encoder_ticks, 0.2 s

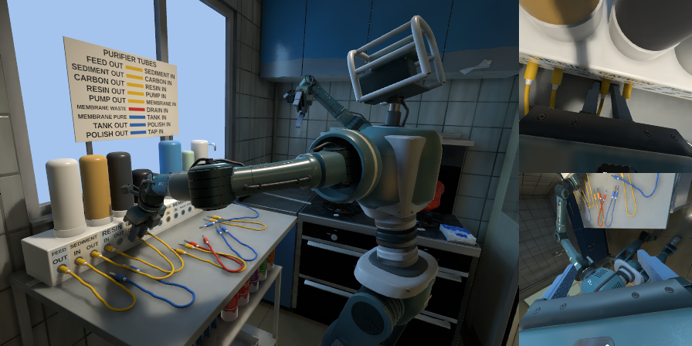R joints 104 25 -58 64 -48 107 -145, 451 -70 438, -32 65 -69, 35 -60 -72, 110. L joints 75 78 -88 82 72 -52 36, 518 573 48, 45 21 -87, 41 -91 0, 22. Torso joints 459. Base. Camera -294 777 431, 74 -64 -22, -65 -76 4
3229,2328,1387,2773,1501,3267,403,110,2905,2938,1048,2977,2863,1457,2452,22,459,0,0,2048

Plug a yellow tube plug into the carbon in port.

3229,2329,1387,2774,1501,3267,404,110,2904,2941,1047,2981,2860,1460,2455,26,459,0,0,2048
